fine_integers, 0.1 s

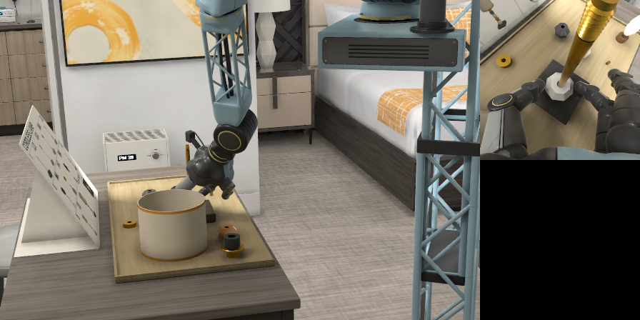R 510 177 69, 58 -36 -73, -47 -88 7, 57, tips 0 -41 176, 30 95 175, 0 39 178, -30 95 175. Camera -218 1822 683, 33 -90 -28, -94 -33 -3
50955,17677,6869,26542,-6208,10106,5656,0,-4104,17566,3034,9548,17525,0,3883,17829,-3034,9548,17525

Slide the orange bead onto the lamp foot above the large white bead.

50951,17670,6871,26541,-6209,10105,6019,0,-4311,17567,3034,10843,16877,0,4067,17830,-3034,10643,16978
